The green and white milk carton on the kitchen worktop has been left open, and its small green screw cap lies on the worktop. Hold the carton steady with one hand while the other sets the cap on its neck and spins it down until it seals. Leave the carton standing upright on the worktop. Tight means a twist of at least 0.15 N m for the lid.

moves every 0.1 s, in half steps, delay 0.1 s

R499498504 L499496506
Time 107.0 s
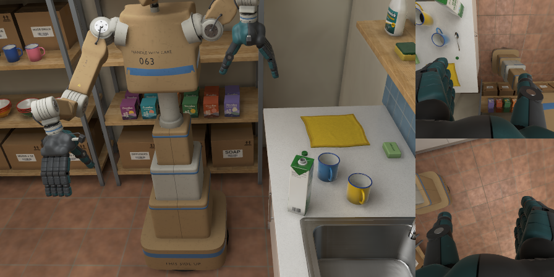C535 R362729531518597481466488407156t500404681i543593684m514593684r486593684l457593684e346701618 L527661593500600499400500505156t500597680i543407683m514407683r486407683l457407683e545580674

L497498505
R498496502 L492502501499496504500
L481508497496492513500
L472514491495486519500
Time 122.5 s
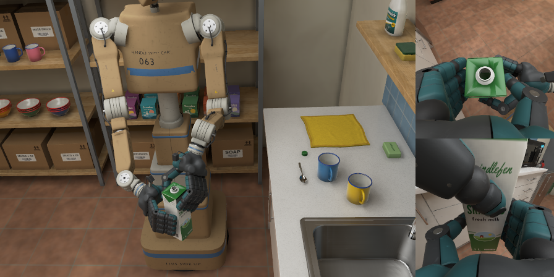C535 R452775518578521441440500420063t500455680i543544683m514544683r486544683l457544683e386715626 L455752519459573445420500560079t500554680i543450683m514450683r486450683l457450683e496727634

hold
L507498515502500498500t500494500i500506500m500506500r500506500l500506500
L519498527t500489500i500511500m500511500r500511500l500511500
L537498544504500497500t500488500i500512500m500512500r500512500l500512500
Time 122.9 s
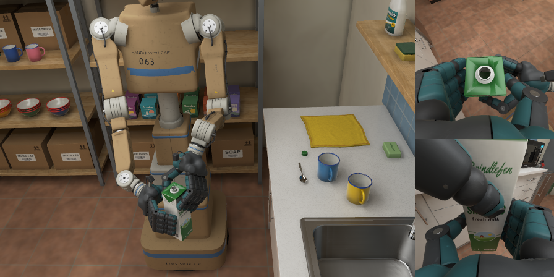C535 R452775518578521441440500420063t500455680i543544683m514544683r486544683l457544683e386715626 L456752520459574446420500560078t500554680i543450683m514450683r486450683l457450683e497728635

L550502560508500497500t500488500i500512500m500512500r500512500l500512500
L561502568507500495500t500499500i500499500m500499500r500499500l500499500
L568502573509502494500t500493498i500502499m500502499r500502499l500502499
L573504574511502494500t500483497i500507499m500507499r500507499l500507499
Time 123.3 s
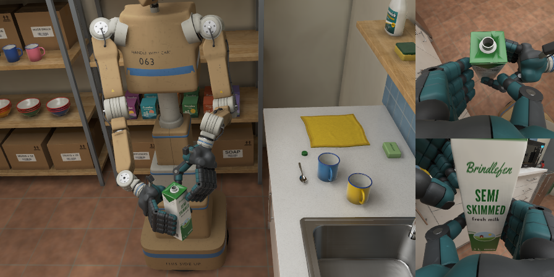C535 R452775518578520441440500420063t500455680i543543683m514543683r486543683l457543683e386715626 L467753531462577448420500560055t500543680i543462684m514462684r486462684l457462684e505731643

L576506571511500494500t500477494i500512498m500512498r500512498l500512498
L578506569511500494500t500499501i500502500m500502500r500502500l500502500
L579504567511500494500t500503502i500499501m500499501r500499501l500499501
L581504564511498494500t500498501i500502500m500502500r500502500l500502500
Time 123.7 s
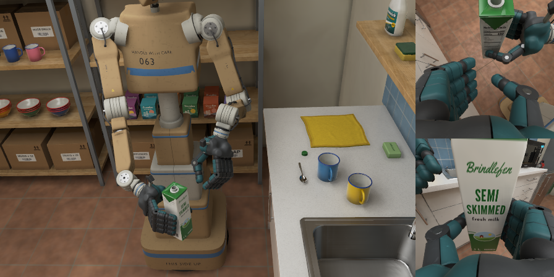C535 R452775518578521441440500420063t500455680i543543683m514543683r486543683l457543683e386715626 L484755547465582454420499560034t500529677i543469682m514469682r486469682l457469682e521731653

L583504564513498494500t500502502i500501501m500501501r500501501l500501501
L585504562513498494500t500498500i500501500m500501500r500501500l500501500
L584504560513498492500t500503502
L586504557513498492500t500502501
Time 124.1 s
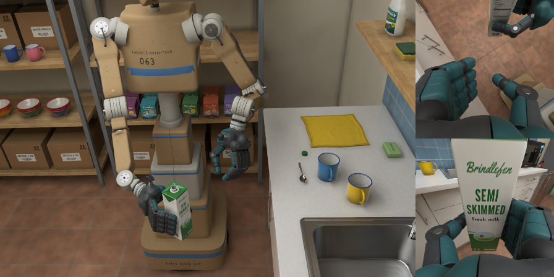C535 R452775518578521441440500420063t500455680i543543683m514543683r486543683l457543683e386715626 L503756560470587461419498558037t500532680i543469683m514469683r486469683l457469683e541724663

L587504555513498494500
L589504555513496494500
L589504553513496492500t500501500
L589504551513496492500
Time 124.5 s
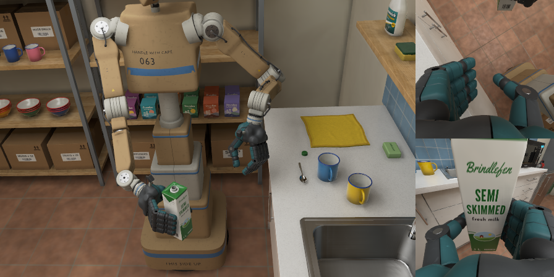C535 R452775518578521441440500420063t500455680i543543683m514543683r486543683l457543683e386715626 L522758572476592469417497556039t500533680i543469683m514469683r486469683l457469683e559711673

L589504551513496492500
L591504550513496492500
L591504550513494492500
L591504550515494491500
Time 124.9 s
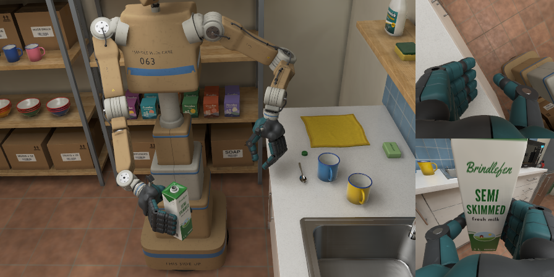C535 R452775518578521441440500420063t500455680i543543683m514543683r486543683l457543683e386715626 L543760583482596477416497554039t500534680i543469683m514469683r486469683l457469683e572694680

L591504550514494489500
L589504551514494489500
L587504551514494489500
L584504549514496489500
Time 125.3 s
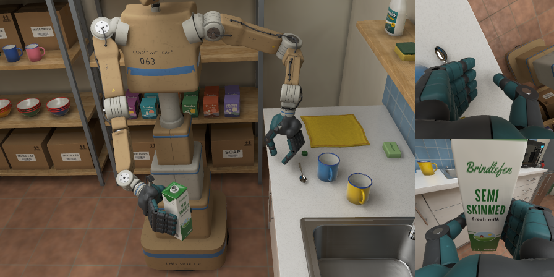C535 R452775518578521441440500420063t500455680i543543683m514543683r486543683l457543683e386715626 L563762593490599487413497549039t500534680i543469683m514469683r486469683l457469683e578680684

L578504547514496489500
L565504541510496490500
L551500533508496490500
L535498524507498493500
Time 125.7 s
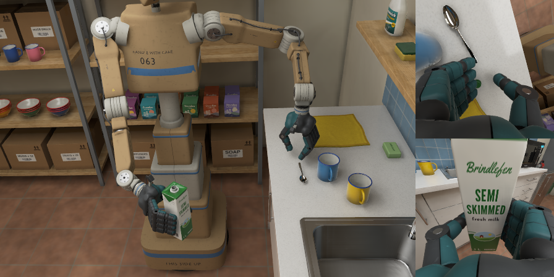C535 R452775518578521441440500420063t500455680i543543683m514543683r486543683l457543683e386715626 L581764603497600496411499546039t500534680i543469683m514469683r486469683l457469683e580673686

L521498516
L508496511502500498500
hold
L499494504
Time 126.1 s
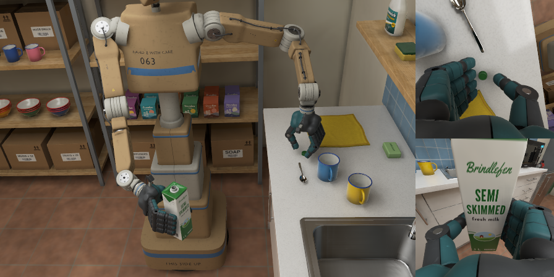C535 R452775518578521441440500420063t500455680i543543683m514543683r486543683l457543683e386715626 L587765606499600500411500545039t500534680i543469683m514469683r486469683l457469683e580672686

hold
hold
L501496504500486500500t500495500i500504500m500504500r500504500l500504500
L503498506500470500500
